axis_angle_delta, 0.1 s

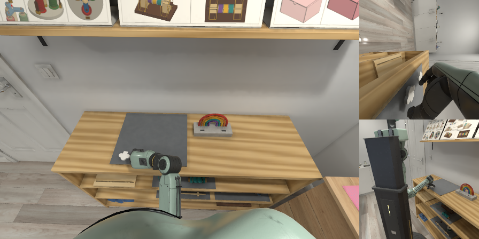R 519 -160 43, 65 -35 -67, 48 88 1, 46, tips 20 11 149, 20 100 150, 8 52 90, -13 48 80. Base. Head -40 49. Camera 90 -49 789, 50 -41 -76, -64 -77 0

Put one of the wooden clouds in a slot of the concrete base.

position: 0.0 -0.1 -1.5; rotation: 0.50 -0.66 0.57 0.4; gripper: 4.6; thumb: 0.0 -0.1 0.0; index: 0.0 0.0 0.0; middle: 0.0 0.0 0.0; ring: 0.0 0.0 0.0
base: 0.0 0.0 0.0
